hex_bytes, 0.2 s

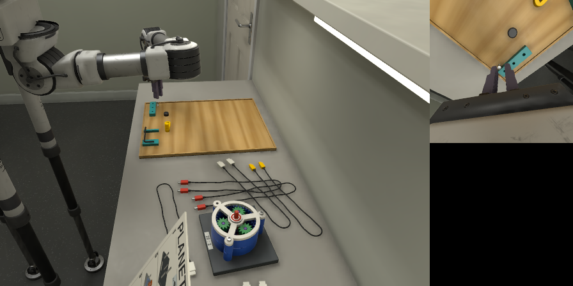R -212 570 1106, 0 100 -1, -43 -1 -90, 16. Base. Camera 641, 1 59 81, 100 -2 0

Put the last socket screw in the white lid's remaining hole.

7A17B98A77FF7FF7C9DB3800800800
